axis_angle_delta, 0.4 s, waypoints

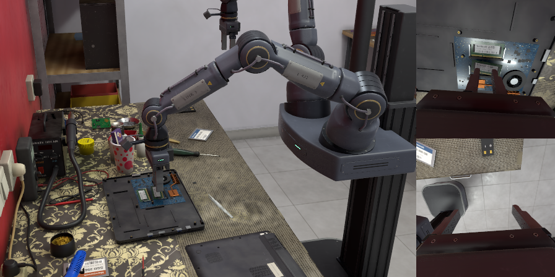R 243 -542 256, 0 0 -100, 0 -100 0, 110. L 627 111 40, -1 0 -100, 7 -100 0, 24. Base. Camera 782 1362 747, -21 -89 -41, -97 23 1

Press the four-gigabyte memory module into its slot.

right position: 0.0 0.0 0.0; rotation: 0.14 -0.99 -0.03 0.1
left position: -0.1 0.0 -1.3; rotation: -0.54 -0.83 0.12 0.1
base: 0.0 0.0 0.0
